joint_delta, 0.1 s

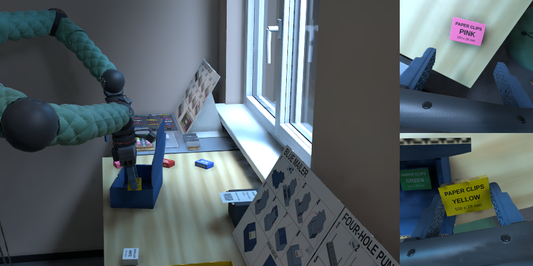R joints 80 43 -101 119 64 -76 77, 664 -111 107, 17 1 -98, 6 -100 0, 59. L joints 86 73 -111 128 74 -62 -7, 567 339 105, 7 -16 -99, -90 -44 1, 79. Torso joints 721. Base. Camera 835 -1845 798, 2 95 -30, 100 -2 0

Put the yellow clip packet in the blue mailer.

R495446505497495472587490 L500500500501499500501500 B500500500
